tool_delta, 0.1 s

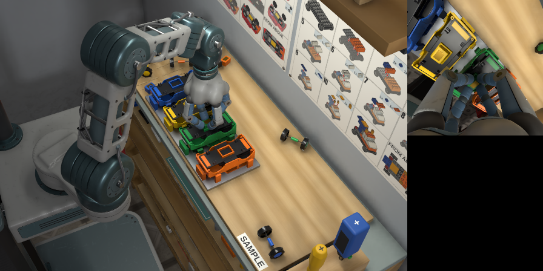R 14 1026 884, 4 100 -8, 49 -9 -87, 14, tips 0 -17 157, 19 0 157, 0 16 157, -21 0 156. Base. Camera 1135, 0 78 63, 100 0 0

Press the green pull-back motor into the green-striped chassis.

R500499506500500500486t500506498i492500496m500494496r507500497 B500500500
